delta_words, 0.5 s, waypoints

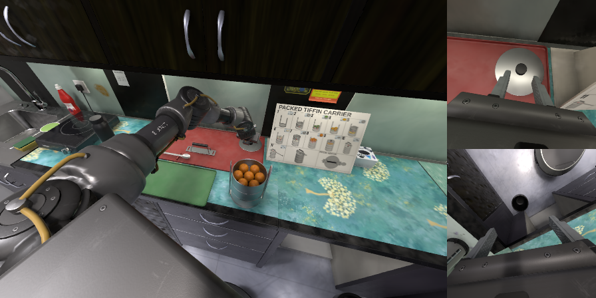R 605 339 -108, 0 100 0, -84 0 54, 110. L 149 596 692, 24 77 59, 92 1 -39, 45. Base. Head 33 44. Camera 666, 0 70 72, 100 0 0

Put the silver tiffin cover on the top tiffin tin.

R near 1 L right 14 down 40 away 33 cw 1 B500500500
